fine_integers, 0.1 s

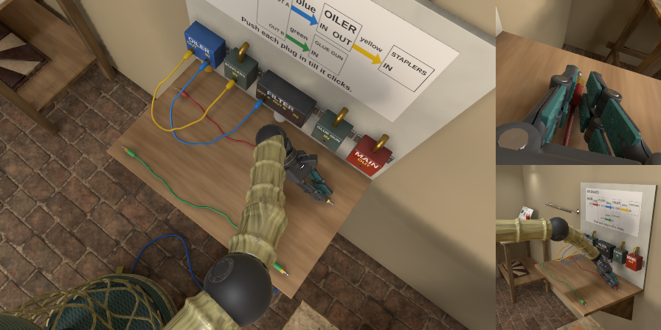R 938 -68 835, 24 -83 -51, -96 -29 1, 15. Camera 591 -126 1851, 21 24 -95, 81 -59 3
93828,-6789,83496,18499,-13736,10528,1479

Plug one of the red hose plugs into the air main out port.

93657,-6010,85564,19349,-13077,10839,26
